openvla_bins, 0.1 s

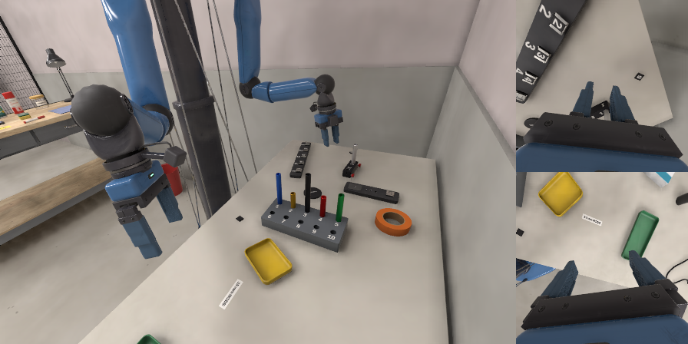R -174 109 424, 27 90 35, -2 37 -93, 94. L 299 -125 941, 25 86 43, 95 -32 8, 32. Base. Camera 486, -9 -85 -52

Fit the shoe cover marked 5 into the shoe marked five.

128 128 128 128 128 128 255 139 127 130 120 99 113 88 128 128 128
